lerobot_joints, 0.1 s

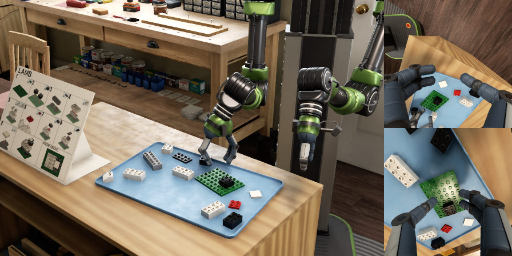R joints 4 -1 120 -30 -93 -134, 469 -302 71, 0 3 -100, -53 85 3, 41, tips 0 -29 145, 12 29 146, -12 29 146. L joints -32 23 98 -16 -84 -159, 573 -50 134, 0 0 -100, 99 -12 0, 42, tips 0 30 130, 12 -29 131, -12 -29 131. Torso joints 619. Base. Camera 1806 -136 827, -89 -17 -43, -18 98 -1
{"right_j1.pos": 4.4, "right_j2.pos": -0.8, "right_j3.pos": 119.6, "right_j4.pos": -29.8, "right_j5.pos": -92.7, "right_j6.pos": -134.4, "right_grip.pos": 32, "right_thumb_x.pos": 0.0, "right_thumb_y.pos": -29.3, "right_thumb_z.pos": 144.8, "right_index_x.pos": 11.5, "right_index_y.pos": 28.8, "right_index_z.pos": 146.4, "right_middle_x.pos": -11.5, "right_middle_y.pos": 28.7, "right_middle_z.pos": 146.4, "left_j1.pos": -31.9, "left_j2.pos": 23.3, "left_j3.pos": 98.3, "left_j4.pos": -15.8, "left_j5.pos": -84.4, "left_j6.pos": -159.0, "left_grip.pos": 33, "left_thumb_x.pos": 0.0, "left_thumb_y.pos": 29.9, "left_thumb_z.pos": 129.6, "left_index_x.pos": 11.5, "left_index_y.pos": -29.0, "left_index_z.pos": 130.6, "left_middle_x.pos": -11.5, "left_middle_y.pos": -29.0, "left_middle_z.pos": 130.6, "t1.pos": 618.9, "forward.pos": 0.0, "left.pos": 0.0, "turn_left.pos": 0.0}

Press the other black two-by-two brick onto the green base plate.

{"right_j1.pos": 8.2, "right_j2.pos": -4.8, "right_j3.pos": 123.6, "right_j4.pos": -37.3, "right_j5.pos": -100.8, "right_j6.pos": -122.8, "right_grip.pos": 34, "right_thumb_x.pos": 0.0, "right_thumb_y.pos": -29.9, "right_thumb_z.pos": 145.1, "right_index_x.pos": 11.5, "right_index_y.pos": 28.8, "right_index_z.pos": 146.7, "right_middle_x.pos": -11.5, "right_middle_y.pos": 29.2, "right_middle_z.pos": 146.8, "left_j1.pos": -31.9, "left_j2.pos": 23.3, "left_j3.pos": 98.2, "left_j4.pos": -15.8, "left_j5.pos": -84.3, "left_j6.pos": -159.0, "left_grip.pos": 33, "left_thumb_x.pos": 0.0, "left_thumb_y.pos": 30.1, "left_thumb_z.pos": 129.6, "left_index_x.pos": 11.5, "left_index_y.pos": -28.6, "left_index_z.pos": 130.5, "left_middle_x.pos": -11.5, "left_middle_y.pos": -28.6, "left_middle_z.pos": 130.5, "t1.pos": 619.0, "forward.pos": -0.1, "left.pos": 0.0, "turn_left.pos": 0.0}
